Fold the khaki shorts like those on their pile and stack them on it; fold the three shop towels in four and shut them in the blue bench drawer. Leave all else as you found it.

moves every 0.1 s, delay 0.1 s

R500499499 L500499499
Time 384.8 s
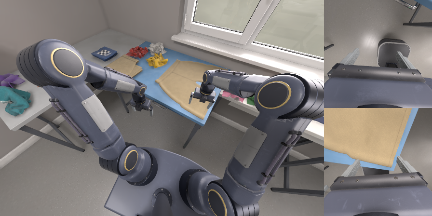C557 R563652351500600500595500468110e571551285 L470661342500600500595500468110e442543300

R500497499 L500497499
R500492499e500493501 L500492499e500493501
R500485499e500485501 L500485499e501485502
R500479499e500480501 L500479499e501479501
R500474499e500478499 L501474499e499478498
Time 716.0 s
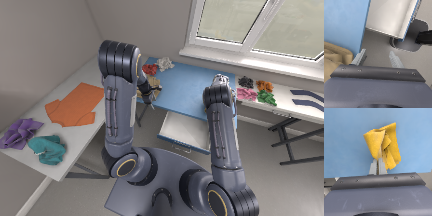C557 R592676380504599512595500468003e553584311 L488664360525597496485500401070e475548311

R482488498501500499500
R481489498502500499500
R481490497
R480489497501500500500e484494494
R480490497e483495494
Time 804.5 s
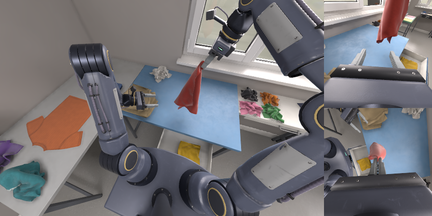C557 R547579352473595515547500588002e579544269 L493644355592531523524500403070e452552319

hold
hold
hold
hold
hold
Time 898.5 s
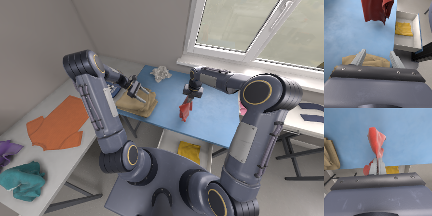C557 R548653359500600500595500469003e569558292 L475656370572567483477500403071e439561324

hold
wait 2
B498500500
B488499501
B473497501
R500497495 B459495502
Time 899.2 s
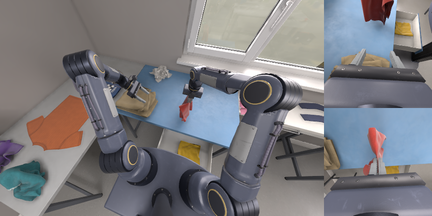C557 R548653358500600499595500469003e568558288 L475657369572567483477500403071e438561321

B449494502
B445494502
B445494502
B451495503
B460496502
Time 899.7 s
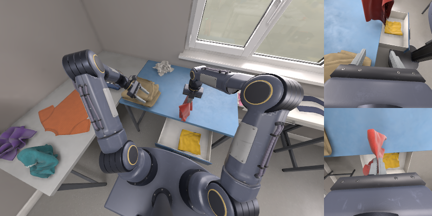C557 R548653359500600500595500469003e569558290 L475656370572567483477500403071e438561322

B474497501
hold
hold
hold
hold
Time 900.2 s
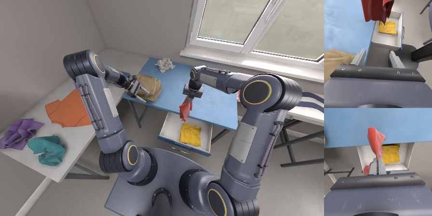C557 R548653359500600500595500469003e569558293 L475656370572567483477500403071e439561325

hold
hold
hold
hold
hold
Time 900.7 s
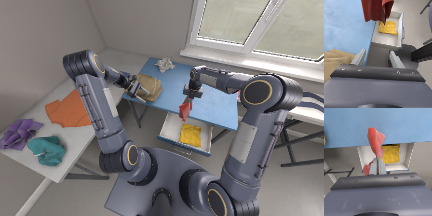C557 R548653359500600500595500469003e569558292 L475656370572567483477500403071e439561324

hold
hold
hold
hold
hold
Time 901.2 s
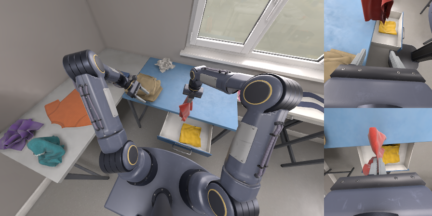C557 R548653359500600500595500469003e569558292 L475656370572567483477500403071e439561324

hold
hold
hold
hold
hold
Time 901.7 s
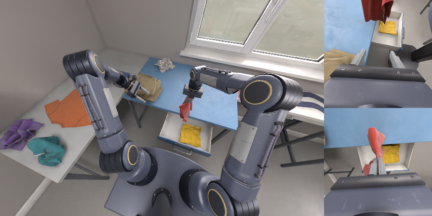C557 R548653359500600500595500469003e569558292 L475656370572567483477500403071e439561324

hold
hold
hold
hold
hold
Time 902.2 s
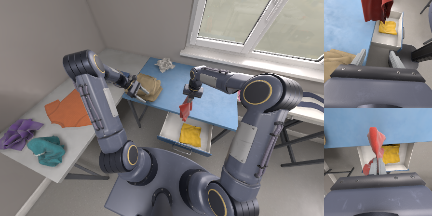C557 R548653359500600500595500469003e569558292 L475656370572567483477500403071e439561324

hold
R486496492 L495497500501500503500
R471493485 L490496502501501505500
R464492482 L488495503501501506500
R468495484500501500500 L489496504501500506500
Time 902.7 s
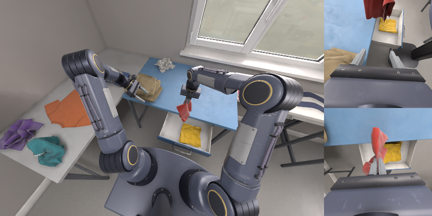C557 R542651356500600500595500469003e566556291 L473656371570570483477500403071e439560324

R471497486 L490496504502500506500
R474499487500500501500 L489496504502500506500
R475502487 L489495505502500506500
R477506487 L489495505501500506500
R478511488 L489496506501500505500
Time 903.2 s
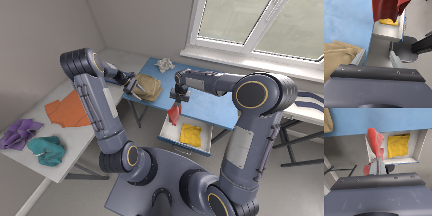C557 R525651348500600500595500468003e558553289 L466653374561578486476500403071e440558322

R479516489 L488495507501500505500
R481519491 L489496506501501505500
R484521492 L491496506501500505500
R488521493 L493497504501500504500
R492521495 L494497503501500503500
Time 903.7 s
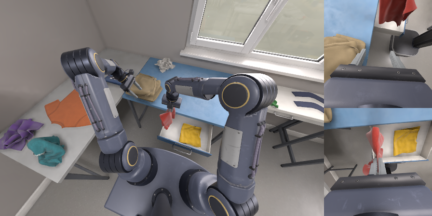C557 R515661344500600500595500468003e551557292 L460652378553584487476499403071e441558322

R496518497 L496498501501500503500
R499517498501500501500 L498499500501500503500
R500517499501500502500 L499499499501500502500
R500517499501500503500 L499499499
R500517499501500503500 L499499500500500501500
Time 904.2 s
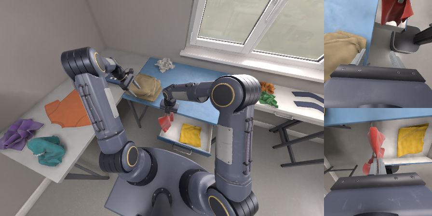C557 R513671343498600500595502468003e549561296 L458651379550586488476500403071e442557322

R500516499501500503500
R500510499 L500499499501500501500
hold
hold
hold
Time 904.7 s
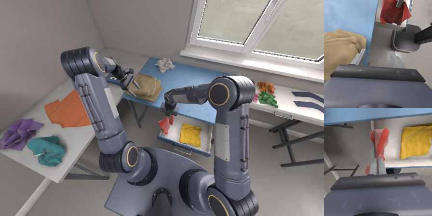C557 R513677343495600501595505468003e550563298 L458651379549587488476500403071e442557321

hold
hold
hold
hold
hold
